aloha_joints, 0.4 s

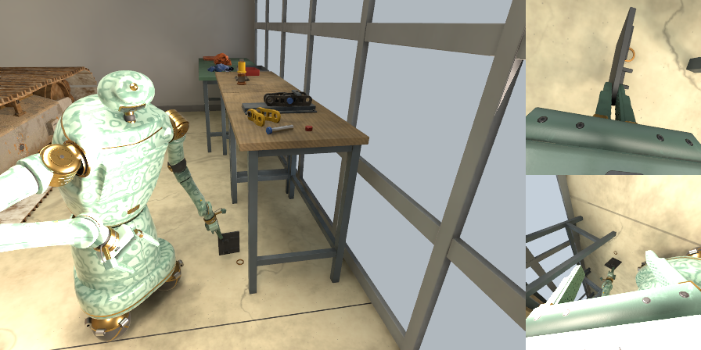R joints 73 85 -70 143 -114 45 68, 445 -198 624, 20 60 -77, -37 -68 -63, 100. L joints -3 24 -3 60 -2 -16 72, 230 474 181, 27 26 -93, 71 -71 1, 8. Torso joints 20. Base. Camera 1132 -686 1281, -43 79 -44, 87 49 2
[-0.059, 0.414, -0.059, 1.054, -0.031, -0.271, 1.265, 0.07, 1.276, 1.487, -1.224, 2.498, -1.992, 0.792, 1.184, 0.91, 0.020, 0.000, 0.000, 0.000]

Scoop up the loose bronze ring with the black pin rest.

[0.131, 0.370, -0.067, 0.770, -0.071, -0.164, 1.231, 0.00, 1.275, 1.487, -1.225, 2.497, -1.992, 0.791, 1.183, 0.91, 0.020, 0.000, 0.000, 0.000]
